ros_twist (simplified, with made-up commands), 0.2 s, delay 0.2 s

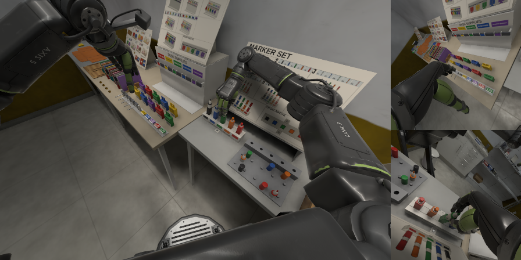R 534 -259 125, 0 2 -100, -53 85 1, 13, tips 15 32 124, 24 60 125, 6 59 125, -10 43 56, -22 41 51. L 555 98 300, 0 0 -100, -100 0 0, 96, tips 15 12 123, 21 -106 124, 4 -106 125, -13 -107 122, -28 -104 102. Base. Camera 100 -18 523, 64 -14 -76, -21 -98 0

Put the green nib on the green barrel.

right_twist: {linear: {x: 0.003, y: -0.002, z: -0.026}, angular: {x: 0.00, y: 0.00, z: 0.00}}
right_gripper: {position: 0.000}
right_thumb: {thumb_x: 0.000, thumb_y: 0.000, thumb_z: 0.000}
right_index: {index_x: 0.000, index_y: 0.000, index_z: 0.000}
right_middle: {middle_x: 0.000, middle_y: 0.000, middle_z: 0.000}
right_ring: {ring_x: 0.000, ring_y: 0.000, ring_z: 0.000}
right_little: {little_x: 0.000, little_y: 0.000, little_z: 0.000}
left_twist: {linear: {x: 0.000, y: 0.000, z: 0.000}, angular: {x: 0.00, y: 0.00, z: 0.00}}
left_gripper: {position: 0.096}
left_thumb: {thumb_x: 0.000, thumb_y: 0.000, thumb_z: 0.000}
left_index: {index_x: 0.000, index_y: 0.000, index_z: 0.000}
left_middle: {middle_x: 0.000, middle_y: 0.000, middle_z: 0.000}
left_ring: {ring_x: 0.000, ring_y: 0.000, ring_z: 0.000}
left_little: {little_x: 0.000, little_y: 0.000, little_z: 0.000}
cmd_vel: {linear: {x: 0.000, y: 0.000}, angular: {z: 0.00}}
